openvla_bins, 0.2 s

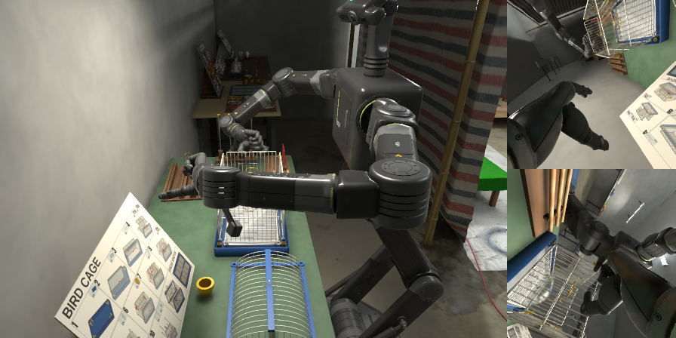R -3 -55 1407, -2 60 -80, 100 0 -2, 28, tips 16 17 106, 16 77 108, 6 43 74, -10 40 66, -22 39 59. L -173 35 860, -84 16 52, -42 42 -81, 96, tips 15 12 123, 24 -105 124, 6 -106 125, -10 -40 66, -21 -39 60. Base. Camera 752, -2 -90 -44

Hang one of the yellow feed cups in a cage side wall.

110 117 114 122 145 140 74 128 128 128 128 128 128 128 128 128 128 128 128 128 128 128 121 126 129 144 119 118 240 128 119 129 128 133 129 128 133 128 128 128 128 128 128 128 128 128 128
